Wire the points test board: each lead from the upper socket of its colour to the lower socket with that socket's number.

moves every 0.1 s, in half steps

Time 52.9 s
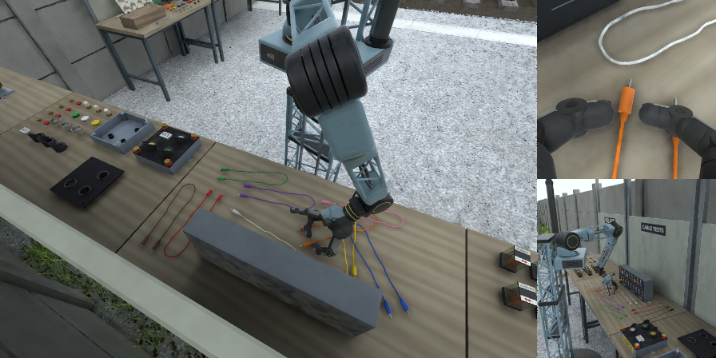C552 R533707341435574481462490592023t500476657i530624657m500522660r470625656e523553348

R496508499
R498508499
R500508500
R500506500
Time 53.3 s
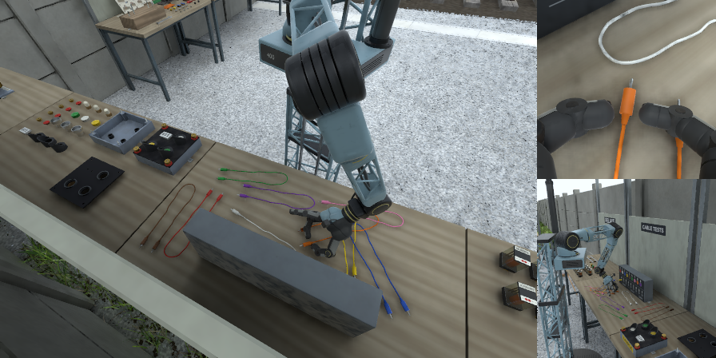C552 R532708341435574481462490592023t500476657i530624657m500522660r470625656e523555348

R499506502
R499506502
R500508503
R502508501
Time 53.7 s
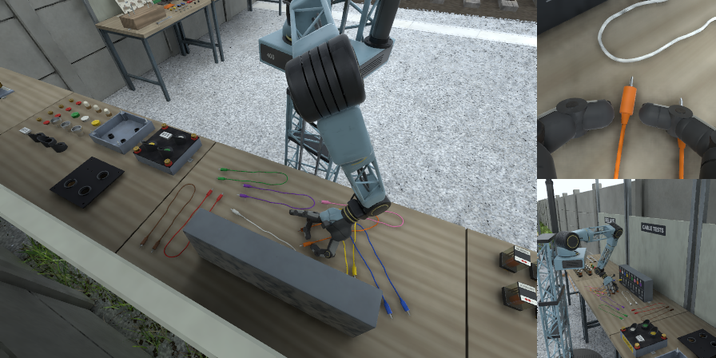C552 R532710341435574481462490592023t500476657i530624657m500522660r470625656e523556348

R500506500
R500506500
R499506502r500498502
R500500500r500498502
Rt500499501
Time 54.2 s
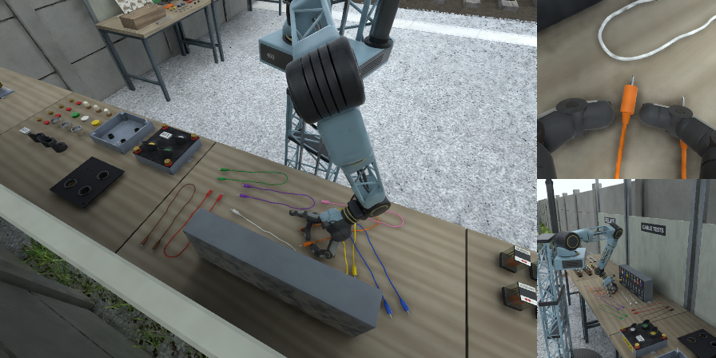C552 R532710341435574481462490592023t500476657i530624657m500522660r470625656e523557348

hold
R499500502t500500501
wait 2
R497502500t500502500m500498500r500500501
R497504500t500505500m500495500
hold
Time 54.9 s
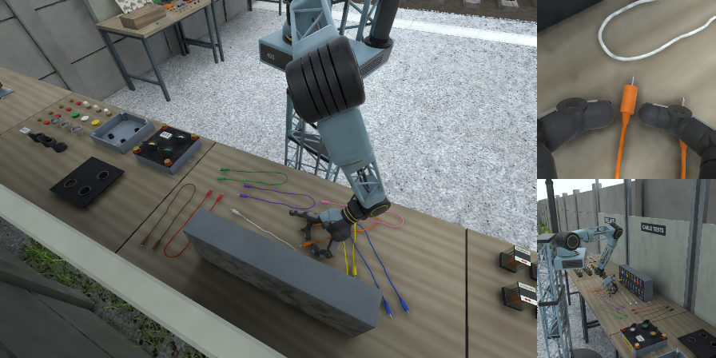C552 R532710341435574481462490592020t500477657i530624657m500521660r470625656e523557348

R498504503m500495500r500499501
Rt500503500m500495500
Rt500503501m500495500
Rm500495500
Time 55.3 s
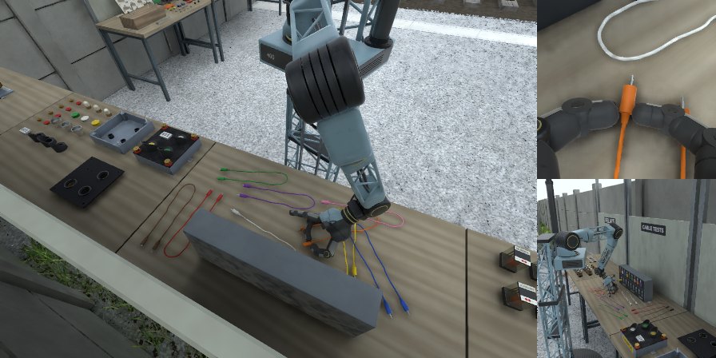C552 R532711341435574481462490592010t500481657i530624657m500515660r470625657e523557348

Rt500503500m500495500
Rt500504500m500501500
R499502502t500502498i500499501m500495497
R500494500t500507495i500496504m500486491r500496503
